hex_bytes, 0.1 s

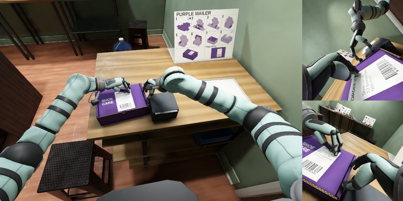R -15 480 415, -39 91 -13, -23 4 97, 46, tips 13 10 104, 18 69 105, 3 68 105. L -101 479 436, 51 85 16, -75 52 -41, 0, tips 11 -37 104, 18 -41 105, 3 -40 106. Base. Head -10 46. Camera 1387, 1 78 62, 100 -2 0

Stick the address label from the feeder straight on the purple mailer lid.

8008008008008008006FE8008008008008008008008008007C48737AE800800800FFF800800800800800800800800800800800800800800
